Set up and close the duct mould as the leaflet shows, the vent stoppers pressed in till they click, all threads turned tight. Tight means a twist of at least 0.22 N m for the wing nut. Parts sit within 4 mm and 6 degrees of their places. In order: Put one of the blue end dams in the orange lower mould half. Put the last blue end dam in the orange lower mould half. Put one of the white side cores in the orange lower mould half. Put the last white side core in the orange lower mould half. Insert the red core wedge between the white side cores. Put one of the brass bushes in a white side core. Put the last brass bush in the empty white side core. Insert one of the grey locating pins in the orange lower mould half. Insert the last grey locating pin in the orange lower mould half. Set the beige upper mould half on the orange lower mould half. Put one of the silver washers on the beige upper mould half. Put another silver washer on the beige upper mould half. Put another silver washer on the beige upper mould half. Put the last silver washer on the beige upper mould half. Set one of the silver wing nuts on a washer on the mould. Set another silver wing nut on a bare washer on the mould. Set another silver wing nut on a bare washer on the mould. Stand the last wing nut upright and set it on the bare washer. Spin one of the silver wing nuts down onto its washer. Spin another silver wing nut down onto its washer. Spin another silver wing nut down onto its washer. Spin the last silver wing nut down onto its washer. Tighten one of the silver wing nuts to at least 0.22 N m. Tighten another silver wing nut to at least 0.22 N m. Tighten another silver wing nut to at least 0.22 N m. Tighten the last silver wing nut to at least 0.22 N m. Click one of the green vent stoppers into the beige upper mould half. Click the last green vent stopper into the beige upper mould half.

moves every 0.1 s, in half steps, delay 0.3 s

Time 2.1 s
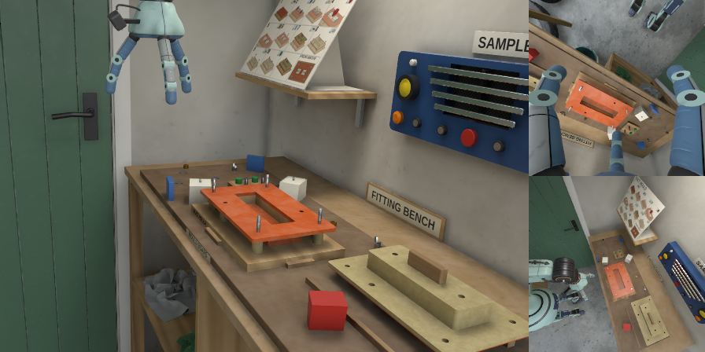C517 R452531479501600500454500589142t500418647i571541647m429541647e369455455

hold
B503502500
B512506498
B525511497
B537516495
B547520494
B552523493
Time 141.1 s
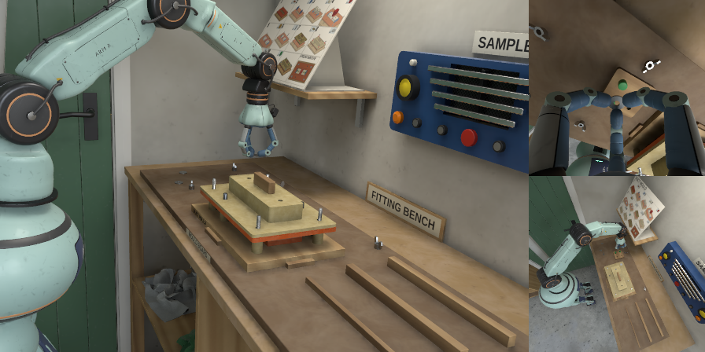C517 R500590595500600500542500409018t500483632i515508632m486508632e442492541

R538490389
R538492387
R538492389
R538492387
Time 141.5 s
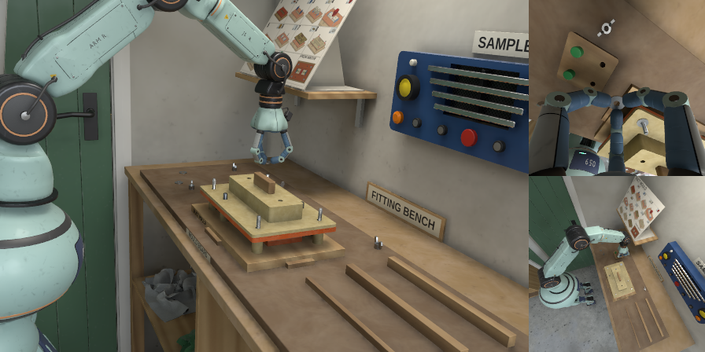C517 R508588570500600500542500409018t500483632i515508632m486508632e444484528

R538490387
R538490387
R538492389
R538492389500502500500
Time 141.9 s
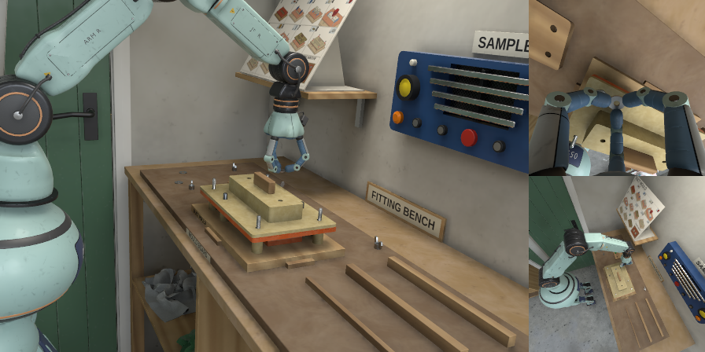C517 R517586545500600500543500409018t500483632i515508632m486508632e447481517

R540492389
R538492389
R535492392
R534492400
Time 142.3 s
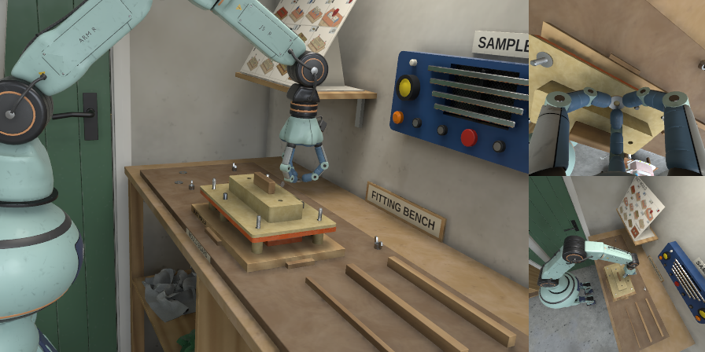C517 R525584521500600501542501409018t500483632i515508632m486508632e450481506

R526494425
R518496452
R510498475
hold
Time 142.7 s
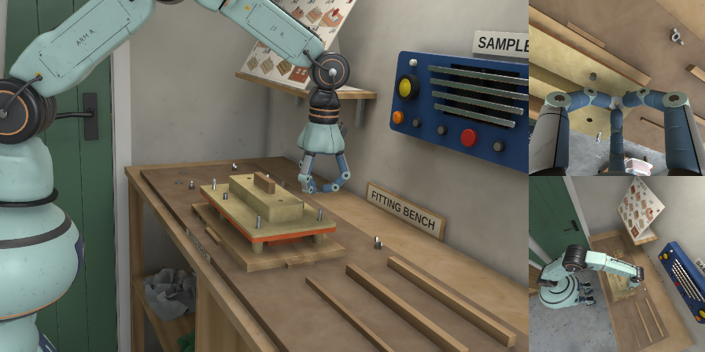C517 R532583500500600501542501409018t500483632i515508632m486508632e453483497

hold
hold
R500512502
R502524502
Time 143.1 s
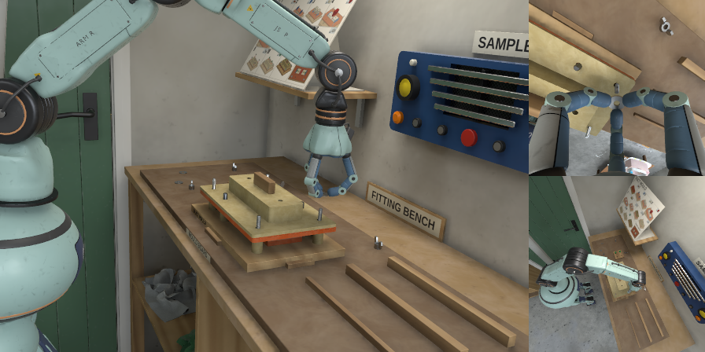C517 R533582497500600500542500409018t500483632i515508632m486508632e454483496

R502528502
R502526502
R498520500
R499512496
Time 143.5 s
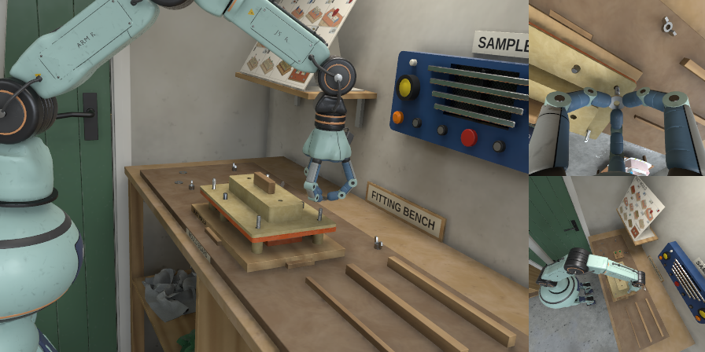C517 R533586497500600500542500409018t500483632i515508632m486508632e456485496

R497508493
R497508495
R498508498
R500508500
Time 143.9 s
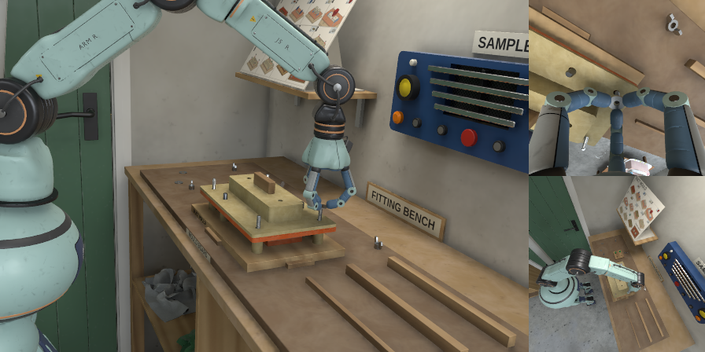C517 R533590496500600500542500409018t500483632i515508632m486508632e456486496

R500514500
R500520502
R500524502
R500520500t500501499i497498498m504498497
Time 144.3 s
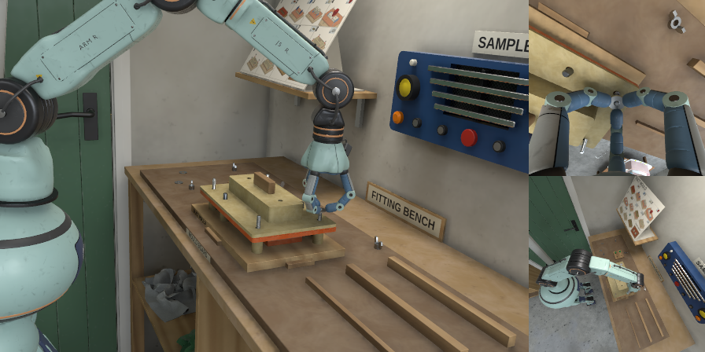C517 R533592496500600500542500409018t500483632i515508632m486508632e457487496

R500512500t500501500i499499500m501499499
Rt500499500i501501500m499501500
R500500500t500497500i503502500m497502500
Rt500494500i505503500m495503500
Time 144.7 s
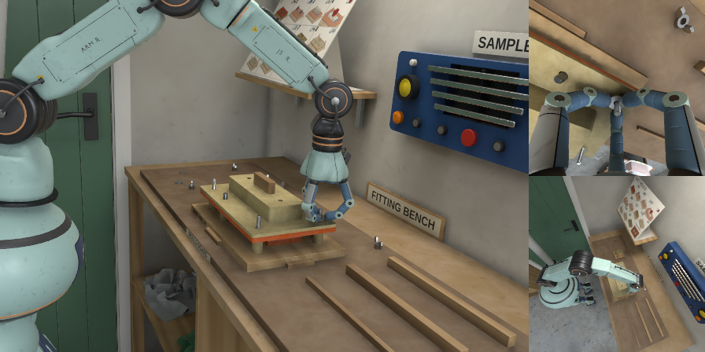C517 R533596496500600500542500409018t500483632i515508632m486508632e458488496

Rt500494500i505503500m494504500
hold
hold
hold
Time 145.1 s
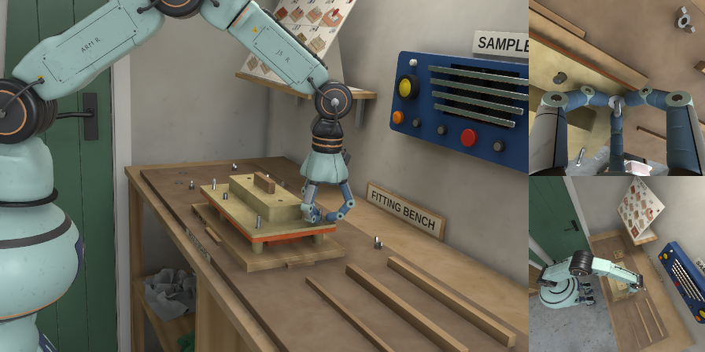C517 R533596496500600500542500409028t500477632i519511632m482510632e458488496

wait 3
R500478500
R500452500
R497420504
R492400511
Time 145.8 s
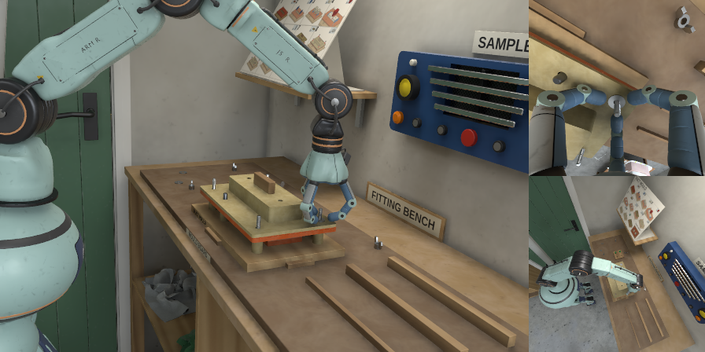C517 R533596496500600500542500409032t500476632i521512632m479512632e458488496

R476400535
R458420562
R442460584
R434496595
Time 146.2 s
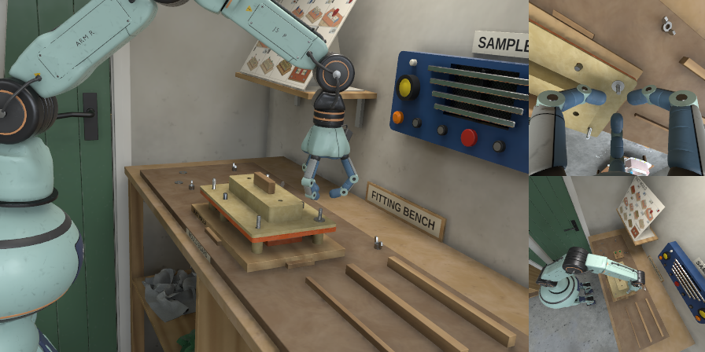C517 R531577498501600500542500409032t500476632i521512632m479512632e450479497

R431516601
R429522602
R430524600
R432524599
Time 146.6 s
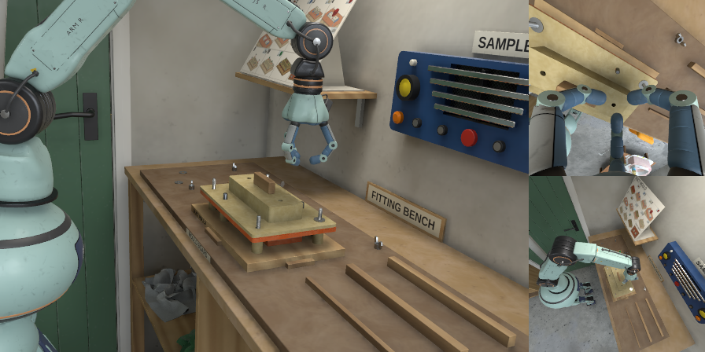C517 R519571516501600500542500409032t500476632i521512632m479512632e440472504

R432524599
R430524600
R432524601
R432524599
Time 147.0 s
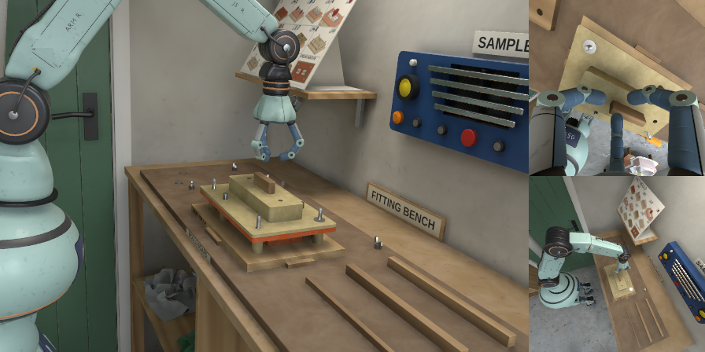C517 R504576538501600500542499409032t500476632i521512632m479512632e433469512

R430524598
R432522597
R432524599
R432524599500498500500
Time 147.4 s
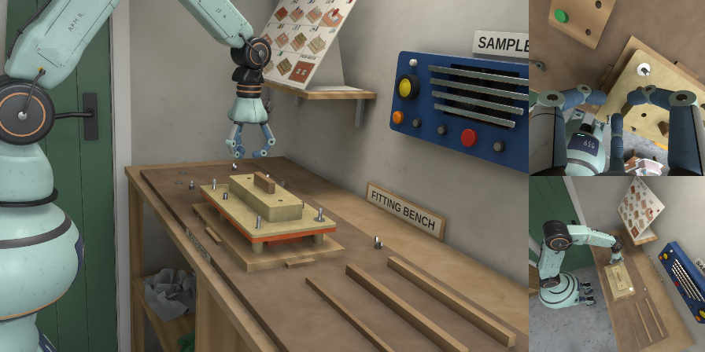C517 R488581560501600500542500409032t500476632i521512632m479512632e429469521

R432524599
R432524597
R432524599
R432524601
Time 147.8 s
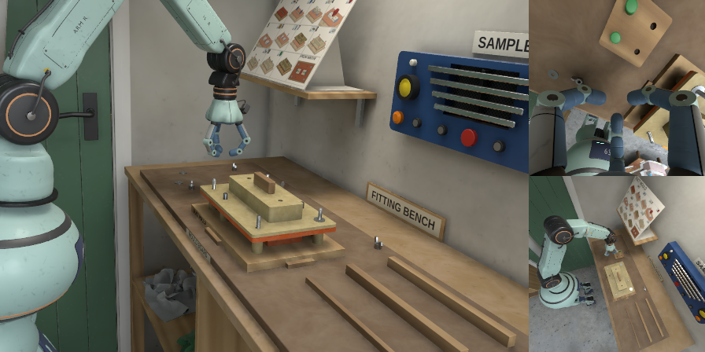C517 R474587582501600499542499409032t500476632i521512632m479512632e426473532

R432524599
R432526597
R435528593
R442532584
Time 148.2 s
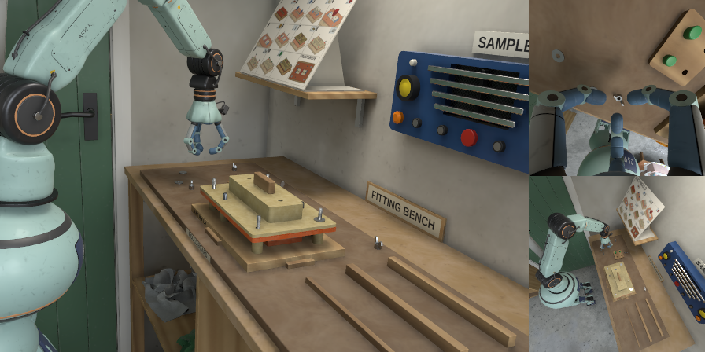C517 R459592604501600499542499409032t500476632i521512632m479512632e422480545

R463538553
R487540520
R497524504
hold
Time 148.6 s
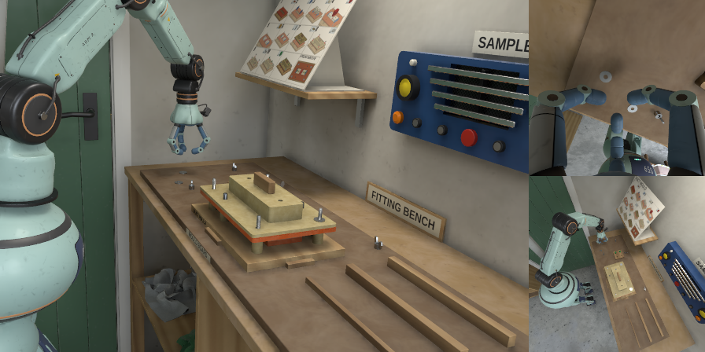C517 R445598623500600499542499409032t500476632i521512632m479512632e419489557

hold
R502516500
R504532501
R504544503
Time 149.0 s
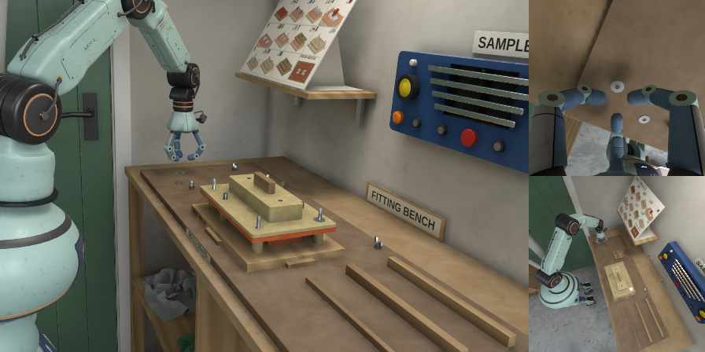C517 R444603624500600500542500409032t500476632i521512632m479512632e419490558

R503544505
R502534502
R500522500
R500510500
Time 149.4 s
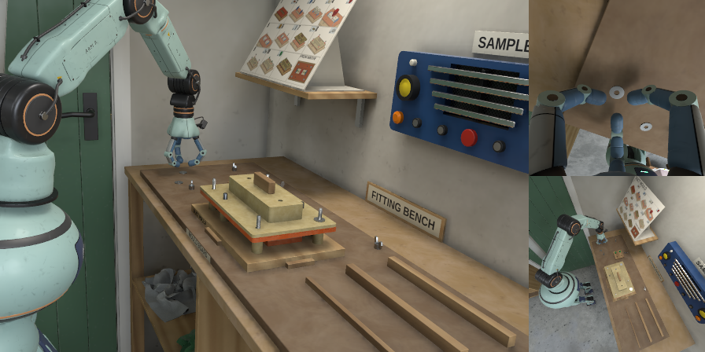C517 R445610624500600500542500409032t500476632i521512632m479512632e420495561

hold
Rt500500501i501501501
Rt500505501i496498501m504498501
hold
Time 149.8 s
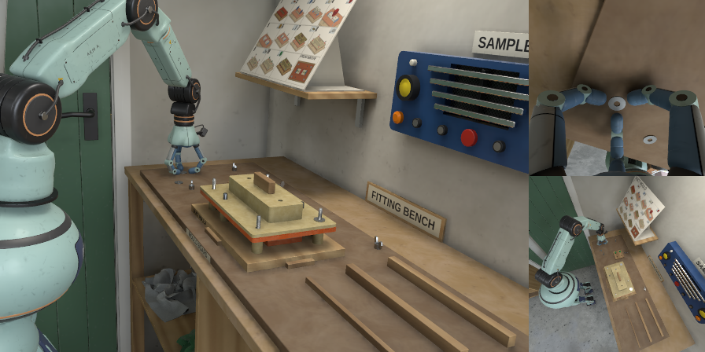C517 R445613625500600500542500409032t500476632i521512632m479512632e421497562

R498504498
Rt500503500i496498500m504497500
Rt500503500i496498500m504497500
Rt500503500i496498500m504498500
Rt500503500i496498500m504498500
